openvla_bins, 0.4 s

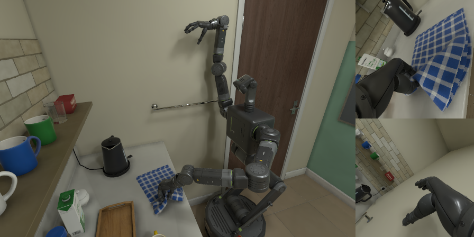R 101 -533 1149, -64 68 36, -70 -33 -64, 96, tips 15 -12 123, 21 106 124, 4 106 125, -13 107 122, -28 104 102. L -62 419 940, -11 94 32, 89 24 -38, 1, tips 14 -38 124, 20 -56 125, 3 -51 127, -13 -48 122, -28 -49 109. Camera 1708, -4 -91 -42

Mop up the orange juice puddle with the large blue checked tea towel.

128 128 128 128 128 128 255 128 128 128 128 128 128 128 128 128 128 128 128 128 128 128 135 137 106 130 128 129 0 128 128 128 128 128 128 128 128 128 128 128 128 128 128 128
